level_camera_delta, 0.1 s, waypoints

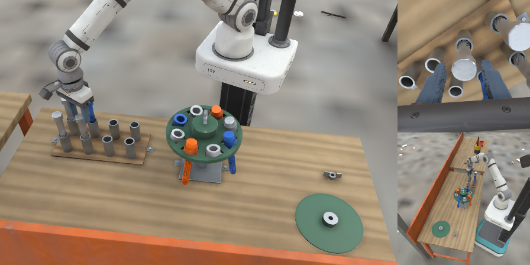R -339 815 845, 0 100 0, -84 0 55, 45. Base. Camera 992, 3 72 69, 100 -4 0

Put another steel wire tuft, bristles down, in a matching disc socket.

R500505500500500500500 B500500500
